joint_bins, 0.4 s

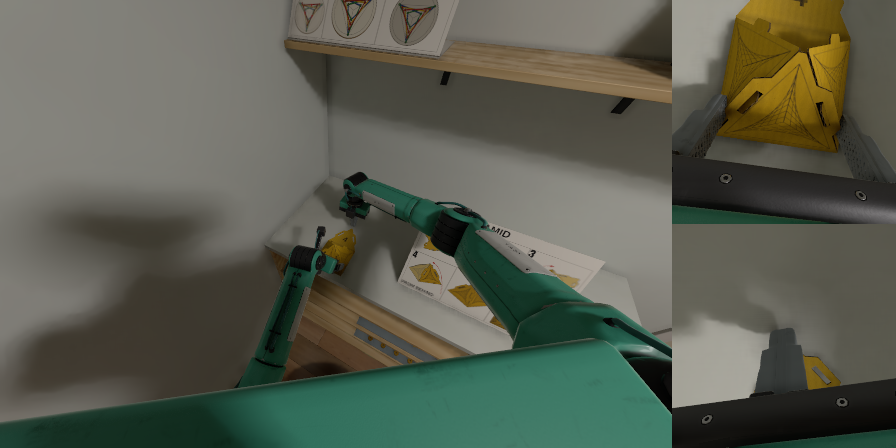R joints 63 14 -76 47 -116 76 68, 740 -156 30, 2 -1 -100, -58 -81 0, 0. L joints 8 -9 -24 96 2 -72 169, 569 -35 35, 46 -33 -82, -58 -82 0, 95. Torso joints 768. Base. Head -7 49. Camera 133 -10 736, 65 -8 -75, -12 -99 0

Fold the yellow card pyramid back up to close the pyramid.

124 124 127 119 127 121 124 3 128 128 128 128 128 128 128 200 128 128 128 128 128 128
